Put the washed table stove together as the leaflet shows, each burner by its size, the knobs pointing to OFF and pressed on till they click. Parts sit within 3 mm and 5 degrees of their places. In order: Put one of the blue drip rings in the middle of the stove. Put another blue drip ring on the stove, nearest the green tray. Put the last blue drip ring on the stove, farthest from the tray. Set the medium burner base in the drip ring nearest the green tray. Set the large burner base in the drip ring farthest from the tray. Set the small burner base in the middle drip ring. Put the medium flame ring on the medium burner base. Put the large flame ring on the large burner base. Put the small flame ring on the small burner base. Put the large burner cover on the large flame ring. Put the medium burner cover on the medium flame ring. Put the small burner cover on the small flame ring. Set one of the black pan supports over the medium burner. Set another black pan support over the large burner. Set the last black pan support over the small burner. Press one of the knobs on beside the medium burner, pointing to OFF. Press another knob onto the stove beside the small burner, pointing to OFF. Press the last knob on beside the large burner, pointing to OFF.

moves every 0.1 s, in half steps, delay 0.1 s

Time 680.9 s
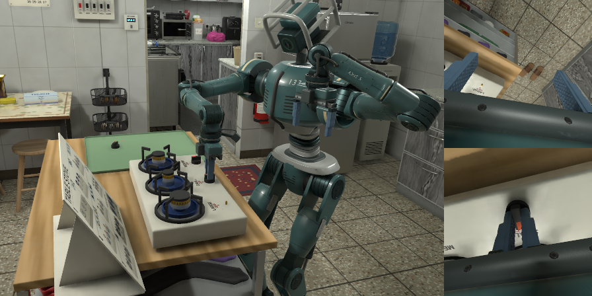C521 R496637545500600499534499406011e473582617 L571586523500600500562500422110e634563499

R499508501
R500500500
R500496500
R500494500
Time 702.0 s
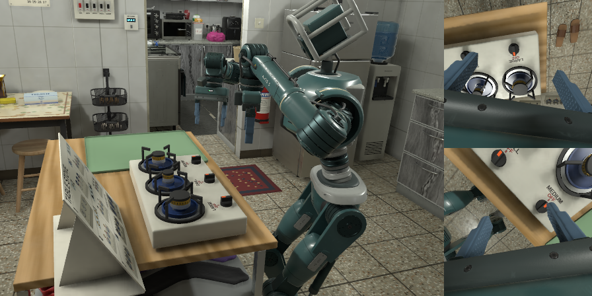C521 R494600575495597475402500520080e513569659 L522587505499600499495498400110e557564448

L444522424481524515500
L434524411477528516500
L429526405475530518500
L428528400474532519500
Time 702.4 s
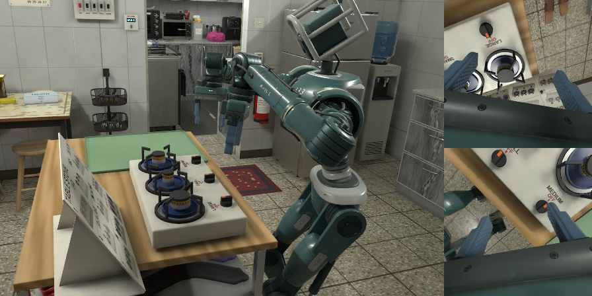C521 R494600575495597475402500520080e513569659 L510591488487598485478483404110e562568446

L428526400473532520500
L425526400471532522500
L425524403474532522500
L426524405474534522500
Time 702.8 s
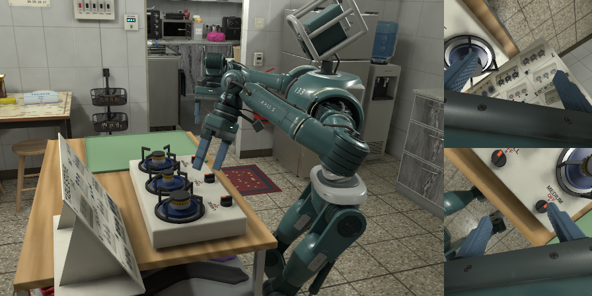C521 R494600575495597475402500520080e513569659 L494597466468591472461461417110e570572444

L425524403471534522500
L426524405473534520500
L425524406473534520500
L426522407474532522500
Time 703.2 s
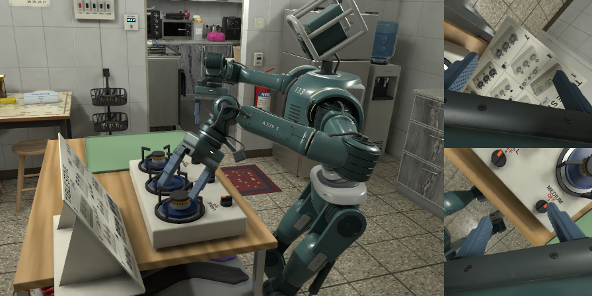C521 R494600575495597475402500520080e513569659 L478603446448579466449440438110e576575443

L426522407474532522500
L426524407474534522500
L427524412475532521500
L434520419478528518500
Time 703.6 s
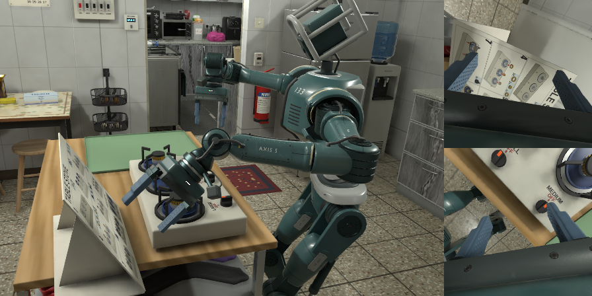C521 R494600575495597475402500520080e513569659 L463608425430563467448423464110e576576443

L441518429481524515500
Re501500499 L456514448485518514500e466498505
L468508464490512510500
L483500483496506507500
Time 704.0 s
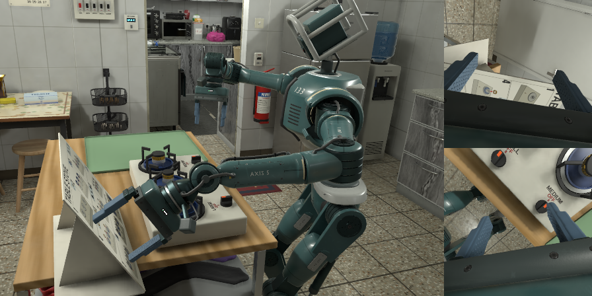C521 R494600575495597475402500520080e513569659 L452612411419552472451414483110e569577444

hold
hold
hold
L487506498
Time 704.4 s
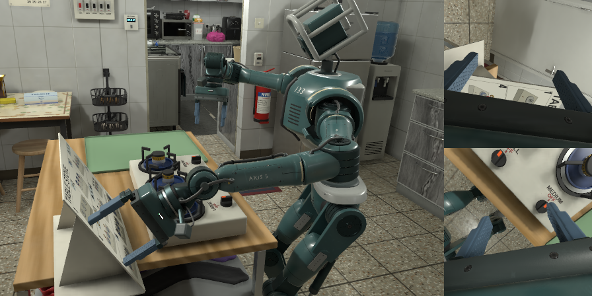C521 R494600575495597475402500520080e513569659 L451612410418550473453413484110e567577444

L476516498
L468524498
L465526498
L467522501
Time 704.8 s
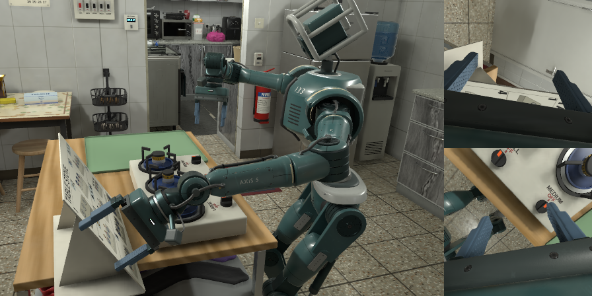C521 R494600575495597475402500520080e513569659 L445615410418550473453413484110e562577446

L473520504
L480512508
L485506514
L490502515
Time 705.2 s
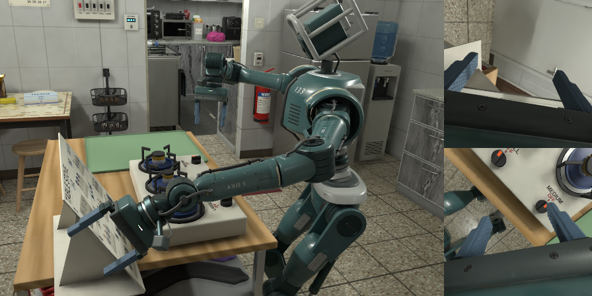C521 R494600575495597475402500520080e513569659 L440619411418550473453413484110e556579448

L491502517
L492500518
L494500520
L494498522
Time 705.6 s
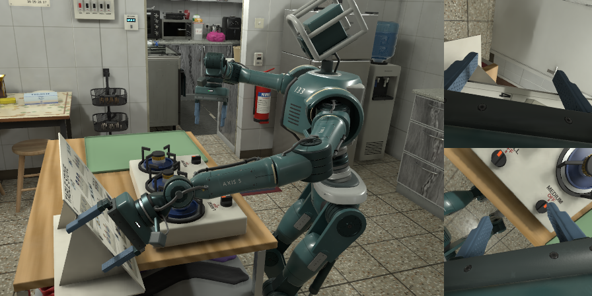C521 R494600575495597475402500520080e513569659 L438619414418550473453413484110e554579448

L492500524e497490500
L489500529
L489498535
L488498539
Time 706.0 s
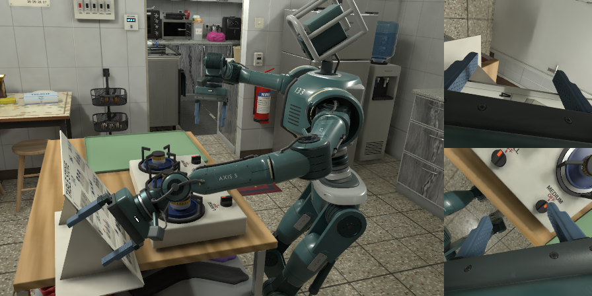C521 R494600575495597475402500520080e513569659 L436619420418550473453413484110e554578449

L489500538
L489500538
L488500539
L486500538
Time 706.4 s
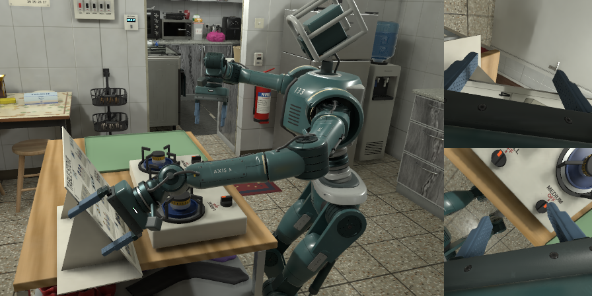C521 R494600575495597475402500520080e513569659 L434619428418550473453413484110e552578449

L486500538
L489500538
L489500538
L489500538
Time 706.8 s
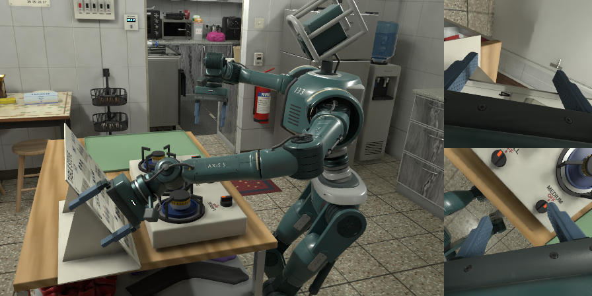C521 R494600575495597475402500520080e513569659 L431619436418550473453413484110e550579450

L488502539
L488502536
L488500536
L488500539
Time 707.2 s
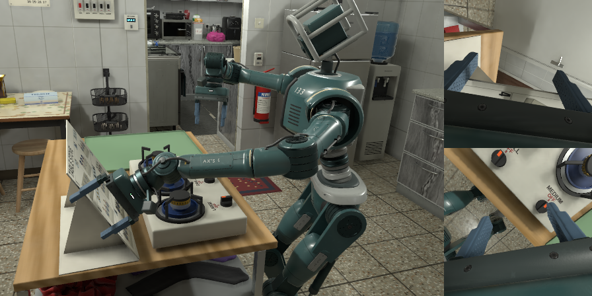C521 R494600575495597475402500520080e513569659 L429619444418550473453413484110e547579452

L488500539
L488500539
L486500538
L488500536
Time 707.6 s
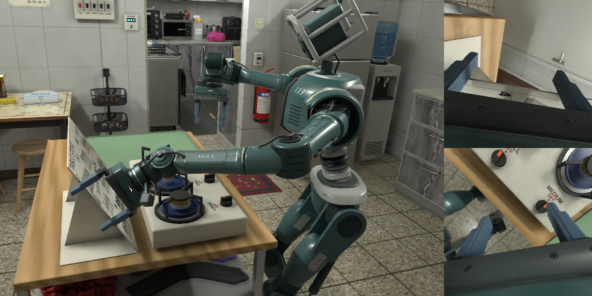C521 R494600575495597475402500520080e513569659 L426619453418550473453413484110e544580454

L489500538
L489500538e481496512
L488500536
L491500531
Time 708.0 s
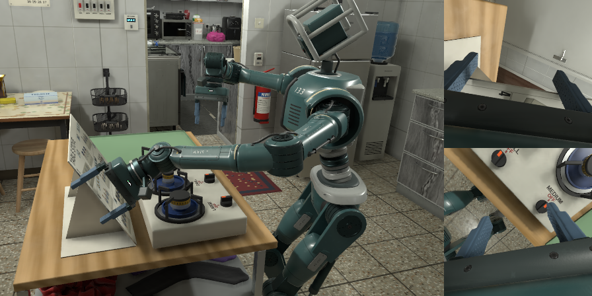C521 R494600575495597475402500520080e513569659 L423619461418550473453413484110e540580456

L492500524
L495500513
L498500504
hold
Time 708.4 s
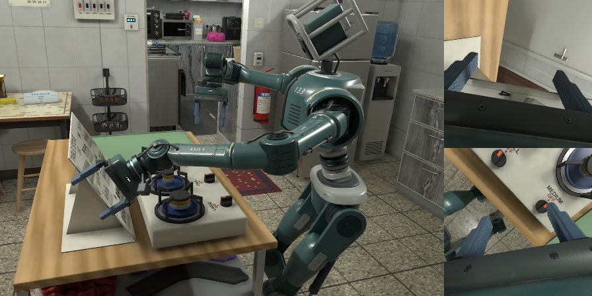C521 R494600575495597475402500520080e513569659 L422619465418550473453413484110e537580458

hold
L509498486
L521494469
L532488461500500497500
L541484464502500496500
